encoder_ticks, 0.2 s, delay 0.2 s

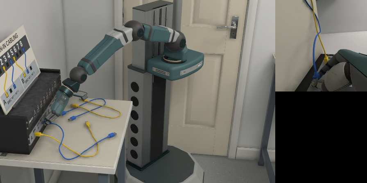R joints 92 62 54 12 -55, 7 -815 60, -51 -39 -77, 62 -79 -1, 1, tips 18 36 124, 16 59 125, 7 46 63. Torso joints 595. Base. Camera 1285 -1706 949, -59 68 -44, 75 66 1
3100,2755,2666,2179,1428,1,18,36,124,16,59,125,7,46,63,595,0,0,2048

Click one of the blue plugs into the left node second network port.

3103,2747,2695,2137,1442,0,22,72,105,24,24,105,7,45,62,595,0,0,2048
